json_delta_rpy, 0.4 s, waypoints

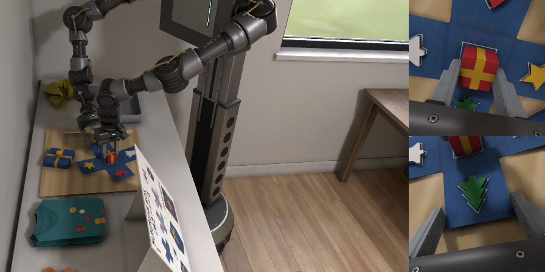R 469 -143 26, 18 70 -69, 97 -25 0, 82. L 498 -32 45, 0 0 -100, 97 -25 0, 39. Base. Camera 1304 975 1040, -68 -48 -56, -65 75 14

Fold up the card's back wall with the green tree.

{"right": {"position": {"x": 0.5, "y": 3.4, "z": 15.9}, "rotation": {"roll": 2.3, "pitch": -0.6, "yaw": 0.4}, "grip": 0.72}, "left": {"position": {"x": 0.5, "y": 1.6, "z": -6.2}, "grip": 0.30}, "base": {"forward": 0.1, "left": 0.0, "turn_left": 0.0}}
